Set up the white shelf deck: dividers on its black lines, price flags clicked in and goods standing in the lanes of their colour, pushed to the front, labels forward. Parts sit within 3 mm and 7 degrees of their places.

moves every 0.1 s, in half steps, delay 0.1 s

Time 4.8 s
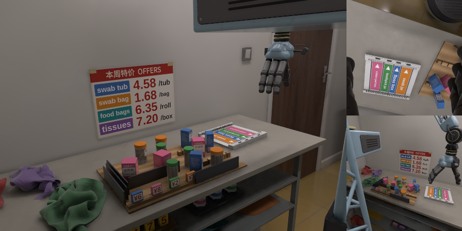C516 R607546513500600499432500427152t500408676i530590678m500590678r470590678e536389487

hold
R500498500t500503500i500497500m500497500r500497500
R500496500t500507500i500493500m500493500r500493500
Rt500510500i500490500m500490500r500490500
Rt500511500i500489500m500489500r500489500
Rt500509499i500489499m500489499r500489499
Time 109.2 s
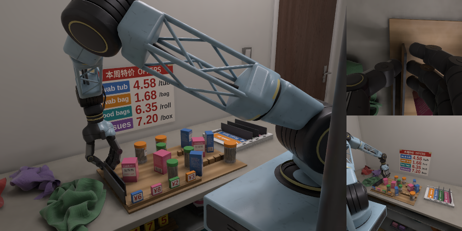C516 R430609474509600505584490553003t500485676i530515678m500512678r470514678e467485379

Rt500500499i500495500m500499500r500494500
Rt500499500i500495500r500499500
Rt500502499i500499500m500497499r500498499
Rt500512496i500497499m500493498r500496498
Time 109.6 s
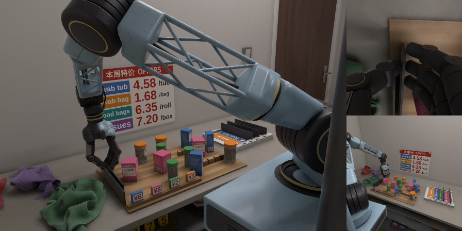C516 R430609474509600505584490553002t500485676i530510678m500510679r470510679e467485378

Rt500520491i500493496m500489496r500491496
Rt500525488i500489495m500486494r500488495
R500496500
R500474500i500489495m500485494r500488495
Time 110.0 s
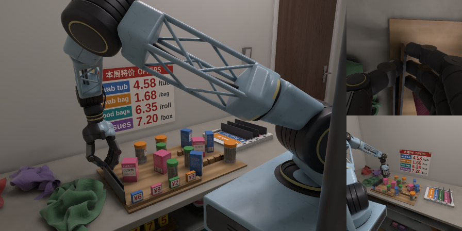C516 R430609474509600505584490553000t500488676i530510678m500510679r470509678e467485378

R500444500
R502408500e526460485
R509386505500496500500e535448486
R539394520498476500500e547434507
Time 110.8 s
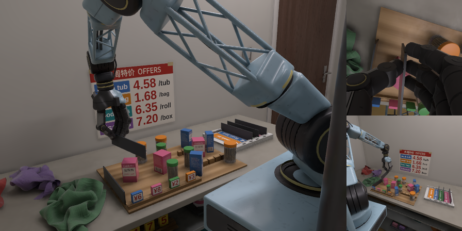C516 R446580482506600504560493580000t500488676i530510678m500509679r470509678e485461385

R609496558494430501500e564448565
R611500558494430501500
R609500556496430500500
R607500556496430500500
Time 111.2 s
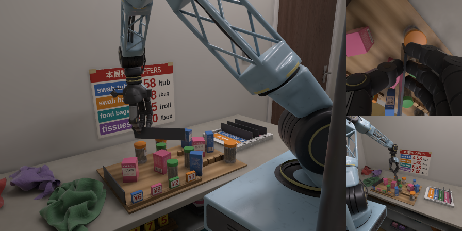C516 R469579494504600502512498599000t500488676i530510678m500509679r470509678e499451400

R607500554496432500500
R603502555496434500500e557478560
R601502553498434502500e555484556
R598500551498434502500
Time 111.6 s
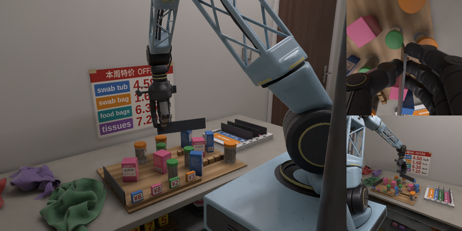C516 R491580506502600500463500593000t500488676i530510678m500509679r470509678e512446413

R600500551498436502500
R601500553498436502500
R601500553498436502500
R600502551500436502500e552498552
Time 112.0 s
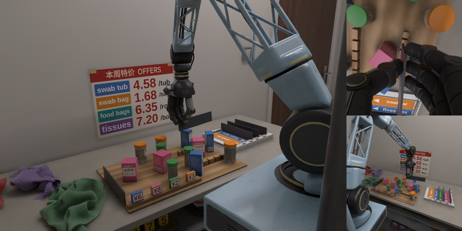C516 R512580517499600499424500565000t500488676i530510678m500509679r470509678e526444425

R600502551500436502500e552502550
R598500551500436502500e556504550
R601502553500436504500e558506552
R600504551500436504500e558508552
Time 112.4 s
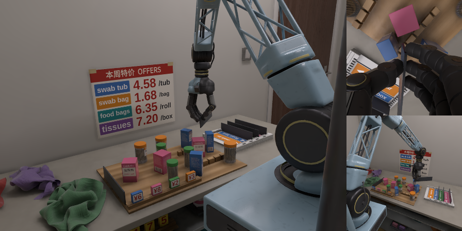C516 R533580528498600497403498524000t500488676i530510678m500509679r470509678e538445436

R598506551502434504500e558512552
R598512551502436504500e559516554
R598518549502438504500e561522555
R594532548502440504500e559528558
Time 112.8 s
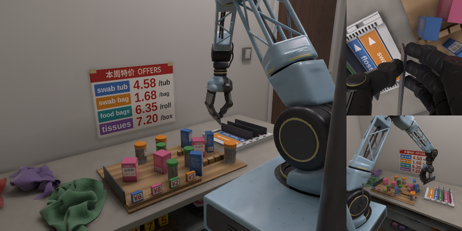C516 R554582539496600496403495477000t500488676i530510678m500509679r470509678e550448448

R585548543502444504500e555536560
R560554529502462504500e540534552
R528550515502482502500e520526536
R506530503502494500500e504514518
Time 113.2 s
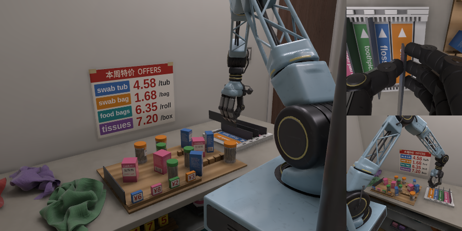C516 R569592547494600495416492446000t500488676i530510678m500509679r470509678e559455459

R500512500502498500500e501504506
hold
hold
hold
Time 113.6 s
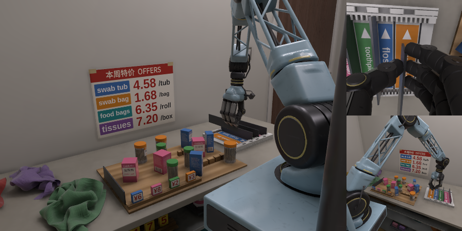C516 R570595547494600495417492444000t500488676i530510678m500509679r470509678e559455460

hold
R517506490500498502500
R532514480501498506500
R545526473501498508500
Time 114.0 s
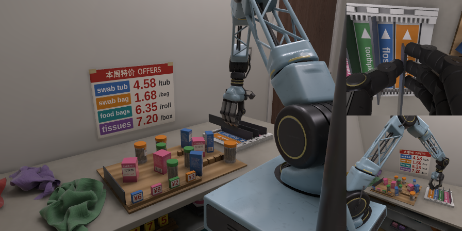C516 R572596546493600495418491443000t500488676i530510678m500509679r470509678e562455459

R547534470503496508500t500522489i500488495m500485493
R532538480
R513532492500500504500
R500520500
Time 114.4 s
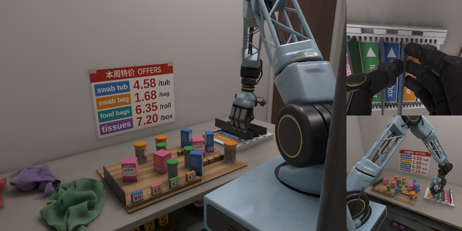C516 R579603541488599496420488442000t500488676i530510678m500509679r470509678e568456461

R500506500500500500500
hold
hold
hold
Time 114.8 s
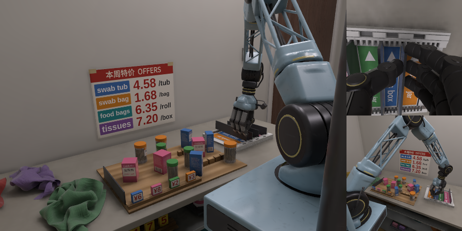C516 R579605541488599496419488442000t500488676i530510678m500509679r470509678e568456462

R498502500
R498506500500500498500
R500508498
R502506496
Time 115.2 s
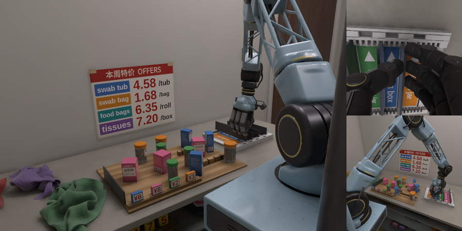C516 R579606541489599496419488442000t500488676i530510678m500509679r470509678e568457462

R502504496498500500500
R500504500498500498500
R498506502498500498500e485510508
R498506502498500498500e485510508
